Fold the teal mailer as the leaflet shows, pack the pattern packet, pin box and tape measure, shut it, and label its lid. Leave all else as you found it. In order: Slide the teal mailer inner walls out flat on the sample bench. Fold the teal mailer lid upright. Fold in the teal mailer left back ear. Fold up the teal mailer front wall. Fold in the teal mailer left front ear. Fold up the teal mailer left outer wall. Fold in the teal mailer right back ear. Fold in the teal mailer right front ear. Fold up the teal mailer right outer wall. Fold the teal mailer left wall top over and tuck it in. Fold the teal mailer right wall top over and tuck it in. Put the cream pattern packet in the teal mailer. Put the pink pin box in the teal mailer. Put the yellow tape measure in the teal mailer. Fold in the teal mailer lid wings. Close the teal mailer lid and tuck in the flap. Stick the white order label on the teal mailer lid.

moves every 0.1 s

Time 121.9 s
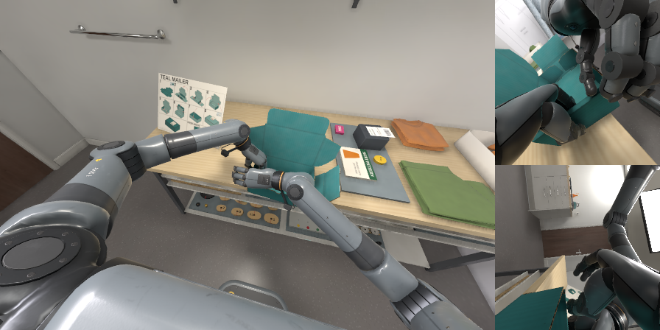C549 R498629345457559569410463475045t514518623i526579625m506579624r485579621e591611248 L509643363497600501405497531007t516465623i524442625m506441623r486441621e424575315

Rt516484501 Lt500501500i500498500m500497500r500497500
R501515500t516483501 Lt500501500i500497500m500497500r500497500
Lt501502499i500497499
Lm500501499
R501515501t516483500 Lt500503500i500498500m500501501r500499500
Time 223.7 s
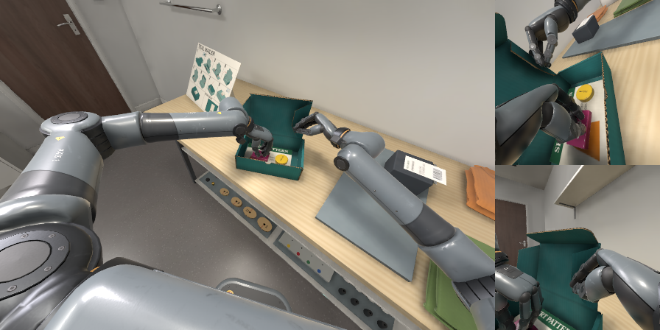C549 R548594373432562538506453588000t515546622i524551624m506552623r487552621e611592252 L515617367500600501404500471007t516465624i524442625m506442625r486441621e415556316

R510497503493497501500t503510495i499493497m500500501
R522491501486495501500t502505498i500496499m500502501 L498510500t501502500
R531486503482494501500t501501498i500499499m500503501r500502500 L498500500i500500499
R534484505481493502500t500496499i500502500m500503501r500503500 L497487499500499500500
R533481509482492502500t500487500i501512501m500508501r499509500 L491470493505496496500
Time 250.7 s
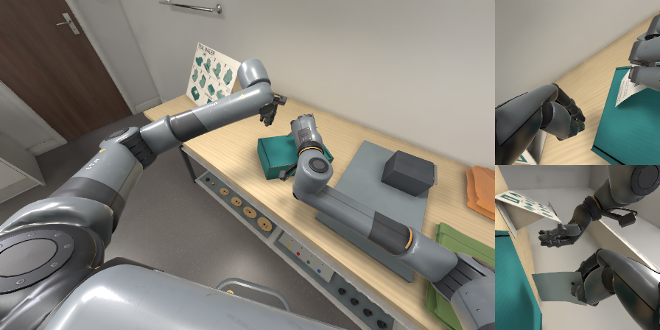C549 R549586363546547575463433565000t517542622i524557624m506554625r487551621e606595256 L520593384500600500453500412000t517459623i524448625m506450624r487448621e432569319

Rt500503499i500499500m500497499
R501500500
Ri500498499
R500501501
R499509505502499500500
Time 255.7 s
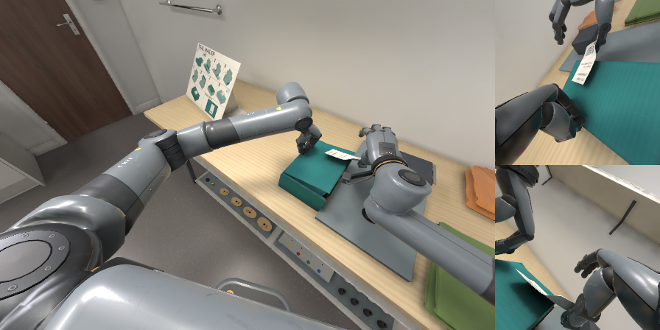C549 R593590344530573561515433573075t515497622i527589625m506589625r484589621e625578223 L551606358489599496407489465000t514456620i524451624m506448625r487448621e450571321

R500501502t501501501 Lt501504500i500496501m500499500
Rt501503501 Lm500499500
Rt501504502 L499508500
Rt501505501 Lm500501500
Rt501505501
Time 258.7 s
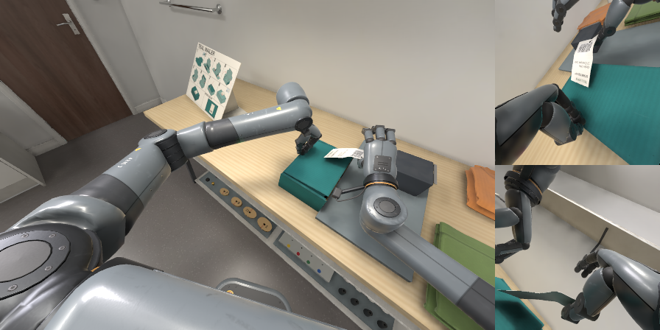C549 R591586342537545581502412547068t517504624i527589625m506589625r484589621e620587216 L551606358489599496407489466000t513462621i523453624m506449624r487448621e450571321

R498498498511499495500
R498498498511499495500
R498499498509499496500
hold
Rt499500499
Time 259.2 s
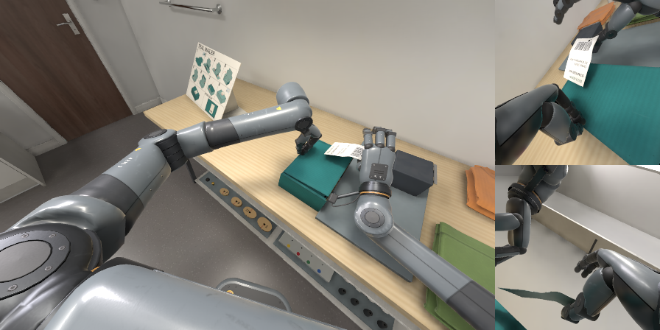C549 R589585341539526588494405530068t517504624i527589625m506589625r484589621e619589215 L551606358489599496407489466000t513462621i523453624m506449624r487448621e450571321

hold
hold
hold
hold
Rt500500501 L498500500
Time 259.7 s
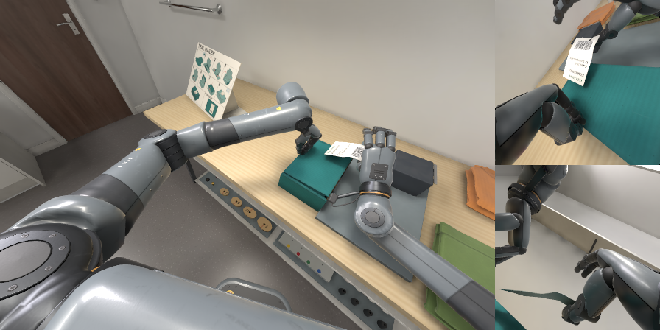C549 R589585341539526588494405530068t516504623i527589625m506589625r484589621e619589216 L551606358489599496407489466000t513462621i523453624m506449624r487448621e450571321

R499501501t500502501i500497500m500497500r500497500 L498493500
R496502501t500505501i500498500m500499500r501494500 L500486500
R492502499499498501500t501509500i500496500m500499499 L501480503500500500500
R490503498499497501500t501511500i500496501m500499500 L505473517498497500500t501498500i500497501
R489504499499497501500t500506500i500498500 L509468531496494500500
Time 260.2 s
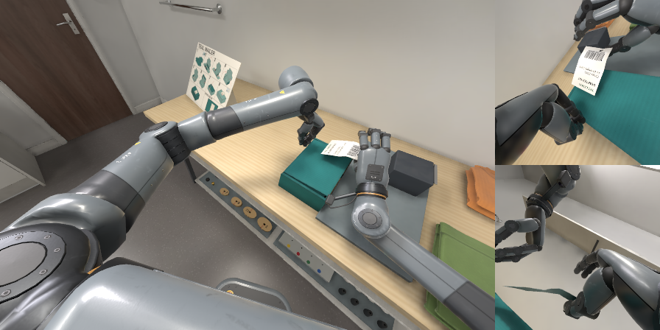C549 R586586341536527589494405531055t517514624i527584625m506587624r484584621e619590216 L552596363489599493408487463000t514461621i524450625m506449624r487448621e453567322

R490505500499498501500t500505500i500498500m500499500e499501503 L508474528496495500500
R490505500499498502500t500499500i500500499 L505485516498497500500i500499500
R489504499499497501500t500502500i500499500 L501494506t500498500
R488504499498497501500t500499500i500501500
R489504499498497501500t500502500i500499501 Li500499500
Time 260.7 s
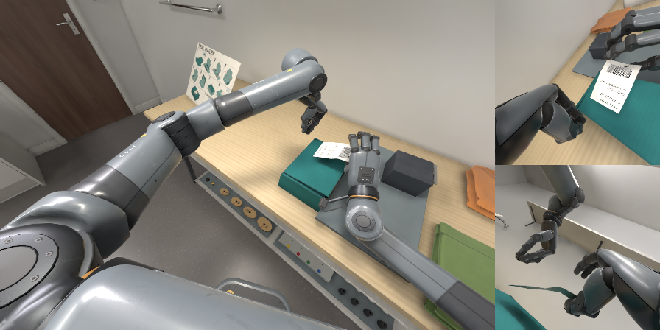C549 R581588340532530590495406533053t517516624i527584625m506587624r484583621e618591216 L554590368489599490409486460000t513461622i524451624m506449624r487448621e460560323

R490504500499497502500t500499500i500501500
R490504500499497502500t500502500i500499500
R490504499499498501500 L500500500t501497499
R493502499t500508499i499493500m500494500r500498500
Rm500493500r501494500
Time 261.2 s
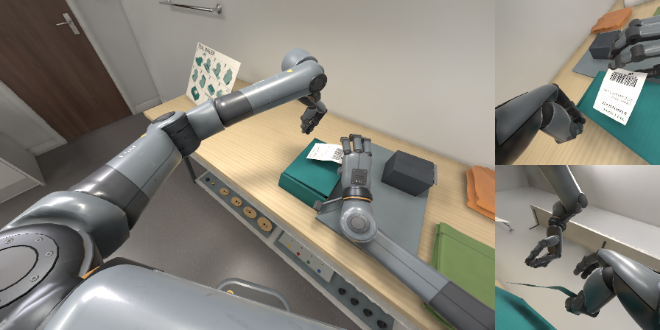C549 R575590340528532591495406535045t517520623i527580625m506584624r484582621e617593217 L554590368489599490409486460000t513461622i524452624m506449624r487448621e460561323

Rt500507499i499493500m500493500r501493500
Rt500506499i500494499m500494500r501492500
Rt500506499i500494499m500495500r501493500
Rt500506499i500495499m500495499r501494500
Ri500496499m500496499r500496500
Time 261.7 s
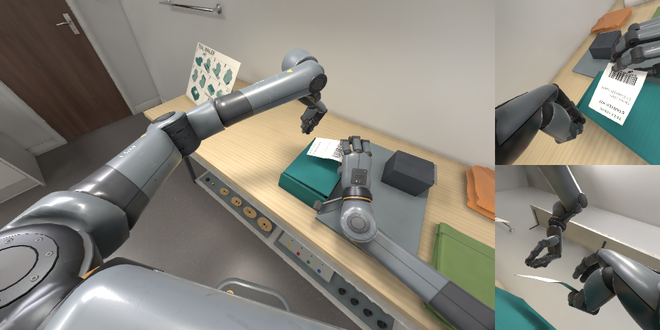C549 R575590340528532591496406535026t517529622i526571624m506575624r485571621e617593217 L554590368489599490409486460000t513461622i524452624m506449624r487448621e460560323

Rt500504500i500496500m500496500r500497500
Rm500497500r500497500 L500499500
Rt500503500i500497500m500497500r500497500
Rt500503500i500497500m500497500r500497500
Rt500504499i500497500m500497500r500497500
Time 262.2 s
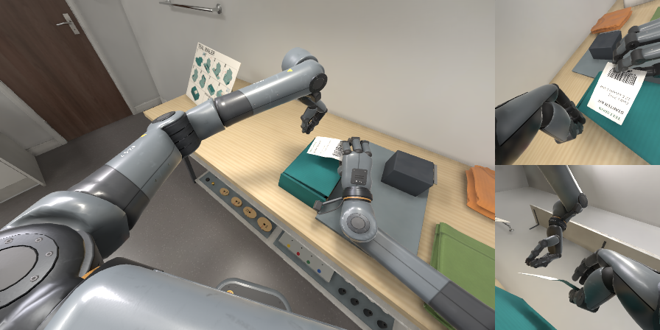C549 R575590340528532591496406535018t517533622i525566624m506570624r486567621e617593217 L554590368489599490409486460000t513461622i524452624m506449624r487448621e460560323

Ri500497500m500497500r500497500
Rt499491502i500502501m500498501r500501500
Rt499488503
Rt500488503
Rt500493501
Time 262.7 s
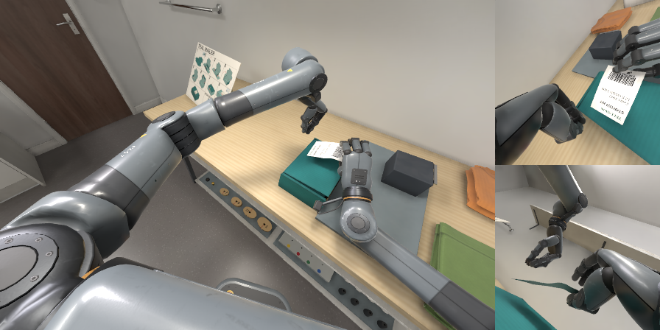C549 R575590340528532591496406535025t517525624i525567625m506567625r486567621e617593217 L554590368489599490409486460000t513461622i524452624m506449624r487448621e460560323

Rt500496500
hold
Rt500500499
Rt500502500
Rt500503500
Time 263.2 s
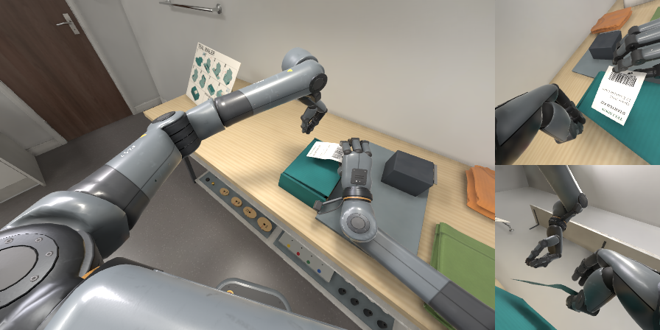C549 R575590340528532591496406535028t517522624i525567625m506567625r486567621e617593217 L554590368489599490409486460000t513461622i524452624m506449624r487448621e460560323

Rt500503500
Rt500503500
hold
Rt500502500
hold
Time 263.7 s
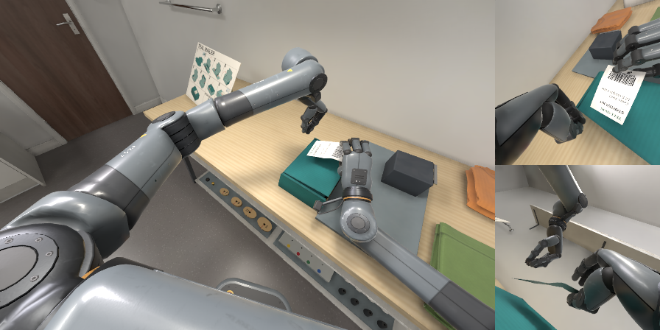C549 R575590340528532591496406535024t517526624i525567625m506567625r486567621e617593217 L554590368489599490409486460000t513461622i524452624m506449624r487448621e460560323

Rt500501499
hold
R500504501498500502500
R500509503496501504500
R499512503495502504500
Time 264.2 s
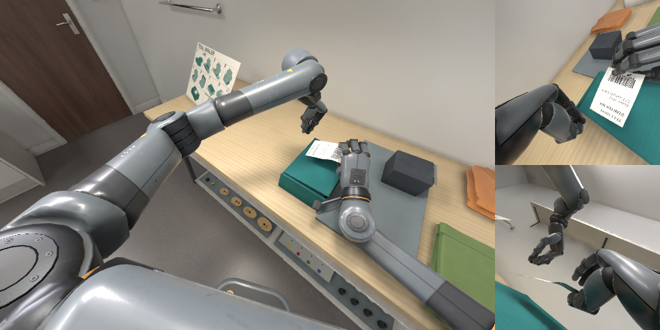C549 R575592341527536589499407537024t517527623i525567625m506567625r486567621e616594217 L554590368489599490409486460000t513461622i524452624m506449624r487448621e460560323

R499512503494502504500 Lt501497500
R499512503493501501500
R499511502493500497500 L501500499
R499510501492500492500t500500501 L511507488i500499500
R499510501491500488500e506492505 L526516474
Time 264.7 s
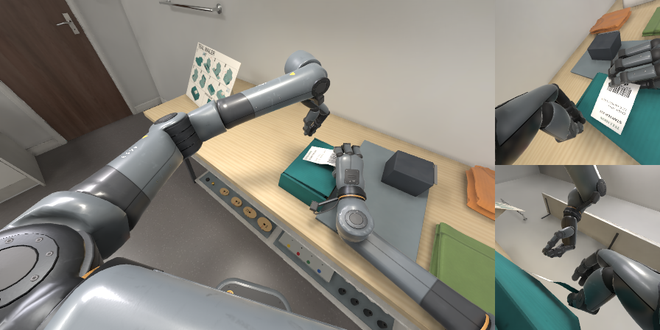C549 R575600342531546583495414550024t517527624i525567625m506567625r486567621e615596218 L557592365489599490410486460000t513460623i524452624m506448625r487448621e461561322

R499509501490500485500 L530522470
R499508501489499485500 L525522475
R498506501491499488500 L515521483499499499500
R498503501494499493500t500499500 L507519491e501507498
R499503501497500496500 L501517497500500500500
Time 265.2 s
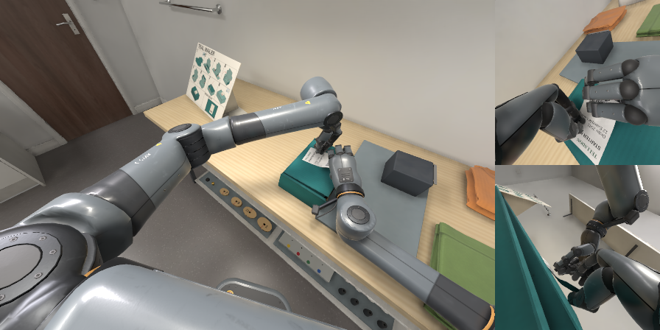C549 R575603342540551576477425562022t517528624i525567625m506567625r486567621e618592221 L567604355490599489410486459000t513460623i524452624m506448625r487448621e466567320

R500504500498500498500t501497500 L500513499
R500505500498500499500t501497500 L500511499
R500505500499500499500t500496500 L500510500
R499503500499500499500 L499509500
hold
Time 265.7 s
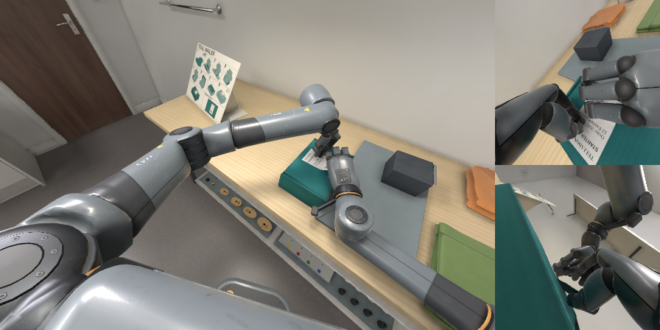C549 R575605342542552575475427564025t517526624i525567625m506567625r486567621e617592222 L567607356490599490410487460000t513461623i524452624m506450623r487448621e465568320

Li500498501
hold
hold
L499507500
Lt501497499
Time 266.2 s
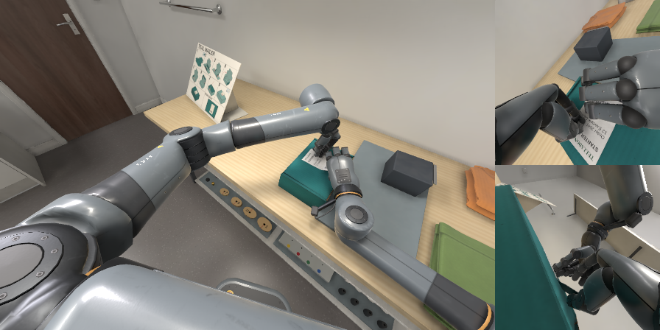C549 R575605342541552575475427564026t517525624i525567625m506567625r486567621e618592222 L567607356490599490410487459000t514461623i524452624m506450623r487448621e465568320

R501500500498500498500t500501500 L499508500
R501500501494500495500
R501500501492500494500 L499509500
R501500501491500494500
R501500501491500495500 Lm500499501
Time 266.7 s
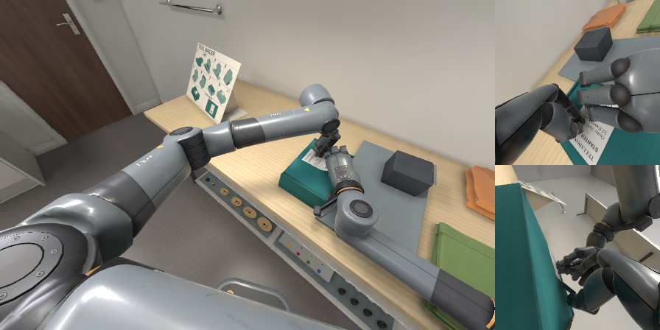C549 R575605342546556569469438572025t517526624i525567625m506567625r486567621e619590224 L567607356490599490410487459000t514461623i524452624m506450623r487448621e466568320

R501501500491500495500
R502501499492499495500
R503500499493499495500
R503500499494499496500
R503500499494500496500
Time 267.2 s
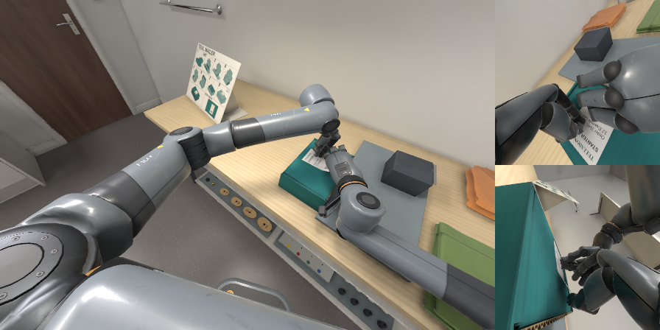C549 R576605341551560562463450579025t517526624i525567625m506567625r486567621e622585226 L567607356490599490410487459000t514461623i524452624m506451623r487448621e466568320

R504501499493500496500e506488505
R504501499493499496500
R503500500495499497500
R501500500498500499500
hold
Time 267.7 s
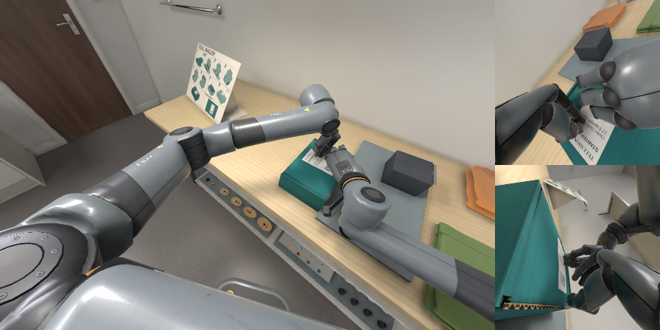C549 R577605340553562557461459582025t517526624i525567625m506567625r486567621e624581228 L567607356490599490410487459000t514461623i524452624m506451623r487448621e466568320

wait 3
R501501502
Lt501497498m500498501
hold
Li500499500
hold
hold
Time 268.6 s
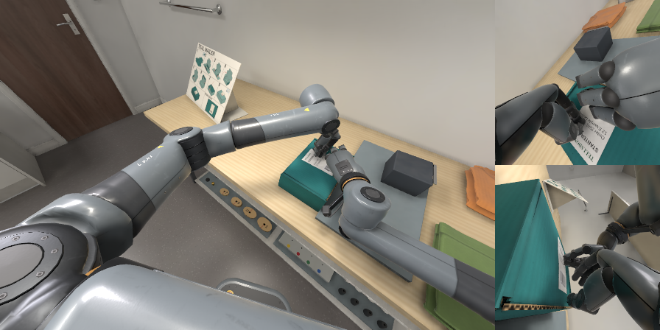C549 R577605340553563557461459582025t517526624i525567625m506567625r486567621e623581228 L567607356490599490410487459000t514462622i523453624m506451623r487449621e466568320

R512493494501501506500
R524484486502502511500t500498500i500503500m500503500r500503500 L498507499
R530481483502503514500t500496500i500505500m500505500r500505500 L498504499
R531481484501504516500t500498500i500502500m500502500r500503500 L498500498
R530481485500504517500t500494500i501506500m500506500r499506500e504451468 L500493496499498500500
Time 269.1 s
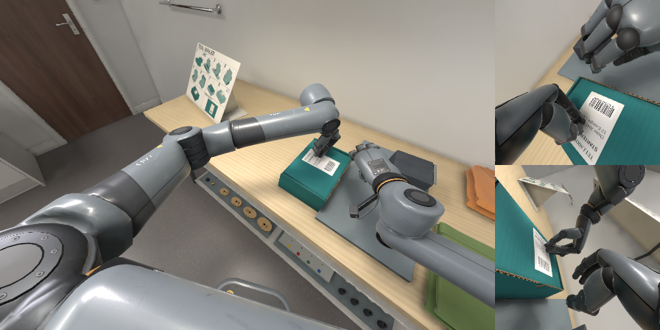C549 R589598333542571556474450583031t517523624i526571625m506571625r485571621e627566214 L567607355489599490410486459000t514462622i523453624m506450623r487449621e465568320

R528481486500504516500t500499500i500501500m500501500r500501500e500451469 L501485493500497500500t501497499i500497501m500499501
R526482486500504516500t500494500i500505500m500505500r500505500e495470469 L506485484501496500500e500495501
R526482486500505516500t500490500i501509500m500509500r499509500 L511492475502495501500m500501500
R529482486500505516500t500496500i500504500m500504500r500504500 L513499471503494502500
R532481485500505517500t500494500i501506500m500506500r499506500 L512503474502495502500
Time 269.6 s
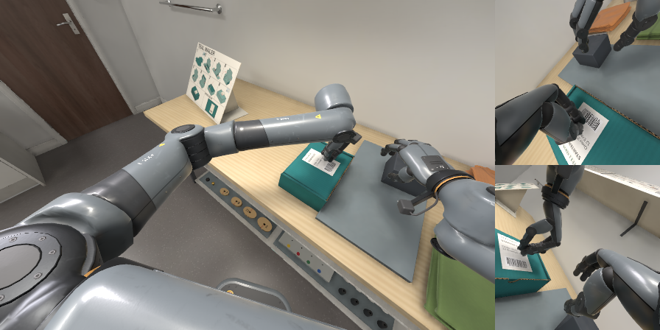C549 R604587325520582553499446584048t517515624i526579625m506579625r485579621e624554196 L571602344488599492414486451000t514461622i524452624m506449624r487448621e467567320

R531481485500505516500t500498500i500502500m500502500r500502500 L509506482501497501500i500499500
R525484488500505513500t500492500i501507500m500507500r499507500 L503510492m500501500
R516489492500503509500t500488500i501511500m500511500r499511500 L500512498
R507495497500502504500t500489500i501510500m500511500r499510500 L499513500
L500511500
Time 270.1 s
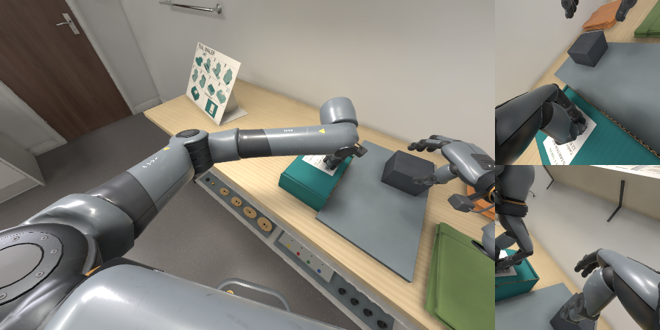C549 R613581320507585553513447584071t517503624i528591625m506591625r483591621e620554186 L573607341488599493415486449000t514462622i523453624m506450624r487448621e468569319

R500499500 L500506500
hold
hold
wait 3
R500501500
hold
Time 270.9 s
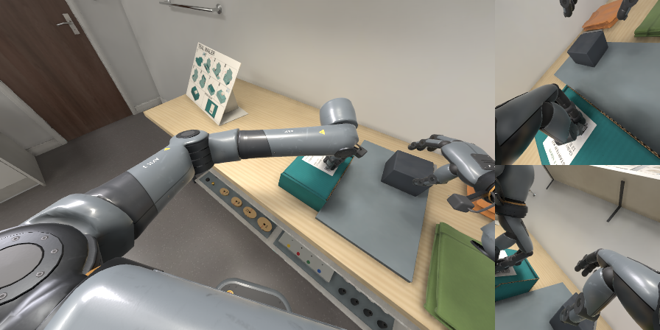C549 R613581320508585553513447584076t517500624i528592625m506593625r483592621e620554186 L573607341488599493415486449000t514462622i523453624m506451623r487448621e468570319

hold
hold
L499505499503500502500
R500500500 L500504499506500504500
L500504498507501505500i500497501
L500502499507501505500
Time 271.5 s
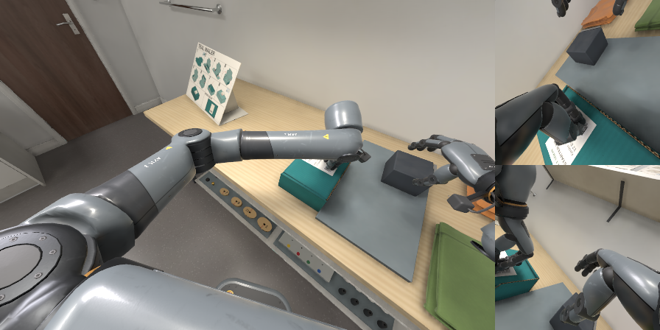C549 R613581320508585553513447584076t517500624i528592625m506593625r483592621e620554186 L573607341484599501415487449000t514462622i523454623m506450624r487448621e470568319

L498490500502501502500
L495477502498500498500i500495502
L486469506498498495500t501500500m500498500r500498500
L475470507500496493500t501502501i501494501m500496500r500496500
L461474510502495491500t501510501i501486501m500490500r499492500e454502507
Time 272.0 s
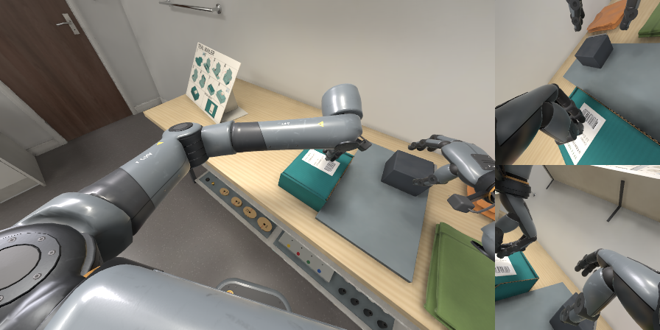C549 R613581320508585553513447584076t517500624i528592625m506593625r483592621e620554185 L569597342487599501416490447000t514461622i524449625m506448625r487447621e463566321

L452477512504494490500t501505501i501491501m500494500r500495500
L448479514505493489500t501508500i501491499m500491500r499492500
L448479513505493489500t501502500i500498499m500496500r500496500
L448479513505494489500t501507500i501494499m500492500r499492500
L450480513505494490500t500503501i500497500m500496500r500496500
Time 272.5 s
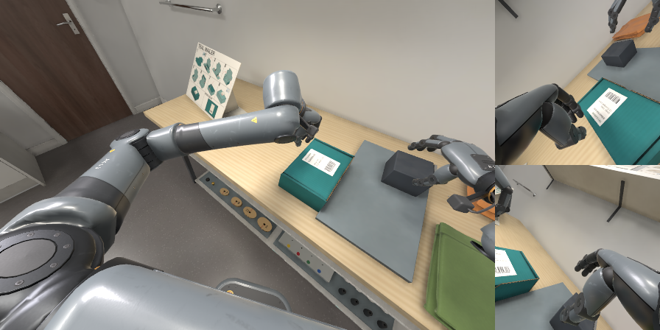C549 R613581320508585553513447584076t517500624i528592625m506593625r483592621e620554185 L541584350509599511423514437018t516471622i525436625m506437624r486437621e433571319

L459484510504495492500t500508501i501492500m500492500r499492500
L470488507503496494500t500511501i501489500m500489500r499489500
L485494504502498497500t501515500i501485500m500485500r499487500e482498493
L495498502501499499500t501517500i502483500m500483500r499486500
Lt501517500i502483500m500483500r498483500
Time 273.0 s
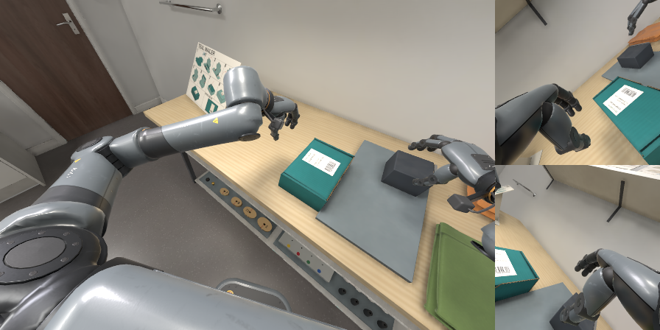C549 R613581320508585553513447584076t517500624i528592625m506593625r483592621e620554185 L528578353518597517429525434053t517488624i527419625m506418625r484420621e418571313

hold
Lt500506500r499492500
hold
hold
hold
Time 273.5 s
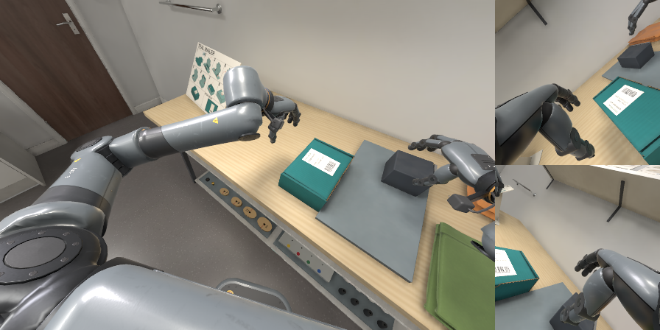C549 R613581320508585553513447584076t517500624i528592625m506593625r483592621e620554185 L528578353518597517429524434076t517500624i528407625m506407625r483407621e418571313

hold
hold
hold
hold
hold
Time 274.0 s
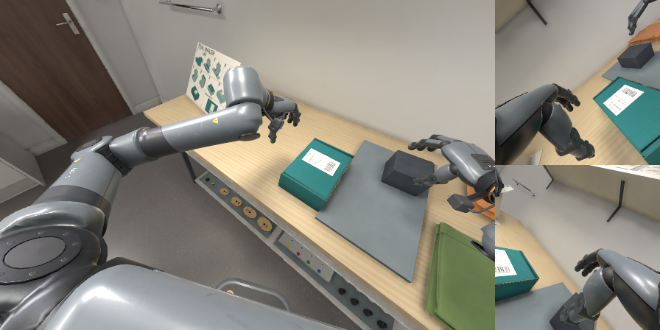C549 R613581320508585553513447584076t517500624i528592625m506593625r483592621e620554185 L528578353518597517429524434076t517500624i528407625m506407625r483407621e418571313

done
